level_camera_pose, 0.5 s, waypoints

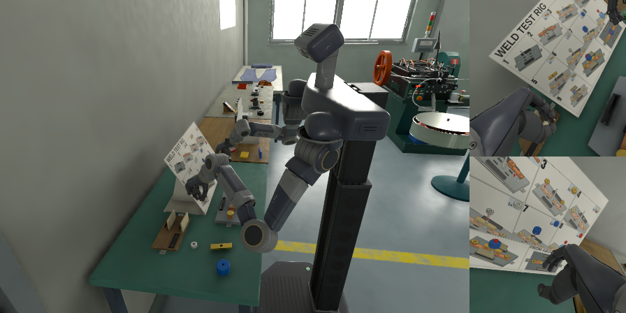R -72 692 1236, 0 100 0, -84 0 54, 31, tips 15 24 124, 23 70 126, 6 70 126, -10 40 66, -21 39 59. L -158 672 896, -1 100 -1, 82 0 -58, 8, tips 15 -32 125, 23 -55 126, 6 -56 126, -10 -42 60, -22 -40 54. Base. Camera 805, -1 47 88, 100 2 0
R482673559500600500416500554031t500500500i500500500m500500500r500500500l500500500 L461668474499600499582500442008t500500500i500500500m500500500r500500500l500500500 B500500500

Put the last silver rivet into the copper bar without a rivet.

Rt500501500 L479669500500600500559500420000t500494499i500502499m500503499l501500501
